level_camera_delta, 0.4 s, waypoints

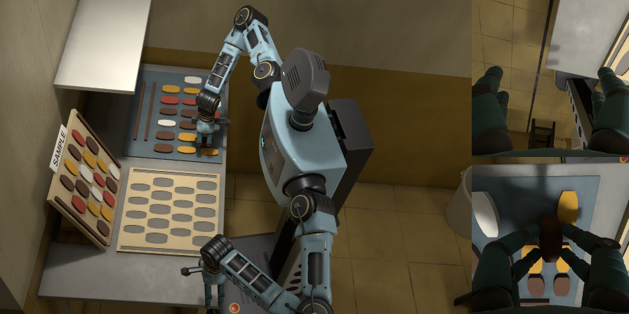R 55 1568 1210, 0 100 0, -2 0 -100, 23, tips 19 -19 131, 19 20 131, -19 20 131, -19 -19 131. L 89 1457 588, 0 100 0, -20 0 98, 112, tips 19 66 131, 19 -66 131, -19 -66 131, -19 66 131. Base. Camera 1628, 9 81 58, 99 -11 0

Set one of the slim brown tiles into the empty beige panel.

R407497361500500500485t500506498i500490497m500490497r500510497 L499500500500500500500 B500500500
